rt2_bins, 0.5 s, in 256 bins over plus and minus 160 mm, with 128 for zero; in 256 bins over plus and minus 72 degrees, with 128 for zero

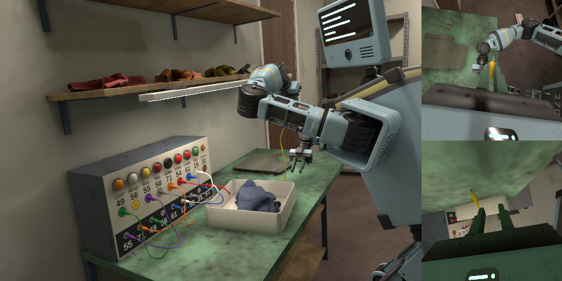R 477 -71 77, -23 82 -52, -96 -27 0, 30. L 465 -70 407, 6 -70 -71, -100 -9 1, 11. Base. Camera -330 1144 560, 74 -64 -20, -66 -74 -10

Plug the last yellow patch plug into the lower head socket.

0 128 128 128 128 128 128 187 128 128 123 128 128 128 255 128 128 128
